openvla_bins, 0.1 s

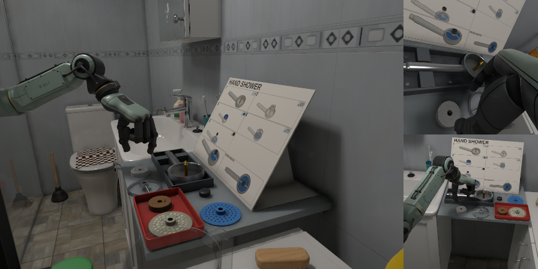R -186 38 797, 3 96 27, 94 6 -32, 38, tips 19 17 149, 20 95 150, 8 53 89, -13 49 80. Base. Camera 342, -2 -96 -28

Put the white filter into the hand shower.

128 135 131 128 128 128 84 128 128 128 128 128 128 128 128 128 128 128 128 128 128 128
